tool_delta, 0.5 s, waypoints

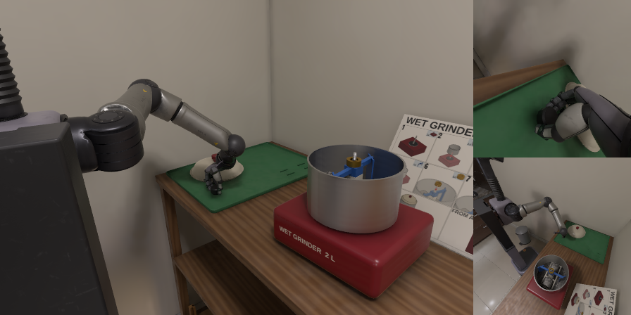R -104 511 984, 0 100 0, -69 0 72, 32, tips 13 16 105, 18 60 105, 4 61 106, -11 57 102. Base. Camera 532, -2 38 93, 100 6 0

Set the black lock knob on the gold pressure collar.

R496467463500500518483t502533488i499480494m500486496r500496500 B500500500
